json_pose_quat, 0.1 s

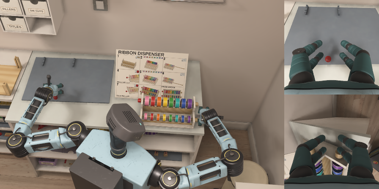R 613 -202 62, 53 25 -81, -73 -35 -59, 30, tips 19 -23 131, 19 23 132, -19 23 131, -19 -22 131. L 351 628 96, 70 33 -63, 44 -90 2, 44, tips 19 30 131, 19 -31 131, -19 -30 131, -19 30 131. Base. Camera -501 -384 1544, 57 29 -77, 48 -88 2
{"right": {"position": [0.613, -0.202, 0.062], "rotation": [0.260, -0.804, 0.509, -0.166], "gripper": 0.030, "thumb": [0.019, -0.023, 0.131], "index": [0.019, 0.023, 0.132], "middle": [-0.019, 0.023, 0.131], "ring": [-0.019, -0.022, 0.131]}, "left": {"position": [0.351, 0.628, 0.096], "rotation": [0.089, -0.878, -0.209, -0.422], "gripper": 0.044, "thumb": [0.019, 0.030, 0.131], "index": [0.019, -0.031, 0.131], "middle": [-0.019, -0.030, 0.131], "ring": [-0.019, 0.030, 0.131]}, "base": [0.000, 0.000, 0.000]}

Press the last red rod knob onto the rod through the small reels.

{"right": {"position": [0.613, -0.201, 0.062], "rotation": [0.261, -0.803, 0.510, -0.165], "gripper": 0.029, "thumb": [0.018, -0.023, 0.131], "middle": [-0.019, 0.021, 0.131], "ring": [-0.019, -0.023, 0.131]}, "left": {"position": [0.345, 0.639, 0.085], "rotation": [0.095, -0.877, -0.198, -0.427], "thumb": [0.019, 0.029, 0.131], "index": [0.019, -0.030, 0.131]}}
